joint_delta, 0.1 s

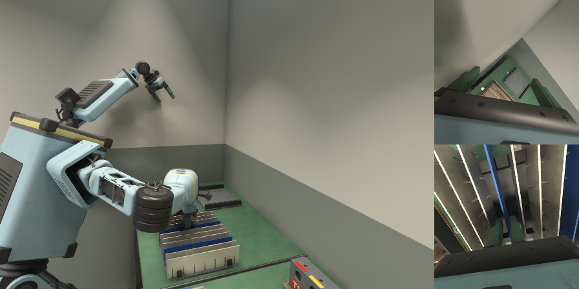R joints 138 98 -122 130 -97 86 66, 316 -442 55, 0 0 -100, -54 -84 0, 17. L joints 148 -3 -65 24 75 -91 35, 666 66 540, 61 -18 -77, 2 -97 25, 110. Torso joints 434. Base. Camera -339 -1067 580, 79 59 -20, 60 -80 3

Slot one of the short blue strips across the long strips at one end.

R501500501500501502500483
